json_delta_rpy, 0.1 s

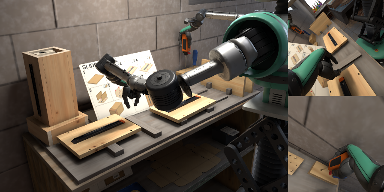R 686 -371 1076, 4 -2 -100, 99 -15 5, 36, tips 6 18 124, 22 67 125, 5 71 126, -12 74 122, -28 66 109. L 472 299 971, 0 0 -100, 15 99 0, 10, tips 15 -29 124, 15 -64 125, 6 -44 74, -10 -40 66, -21 -39 59. Base. Camera -309 1041 1454, 64 -67 -38, -73 -68 -3

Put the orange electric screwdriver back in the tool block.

{"right": {"position": {"x": 0.7, "y": -0.7, "z": -2.5}, "grip": 0.22}, "left": {"grip": 0.11}}
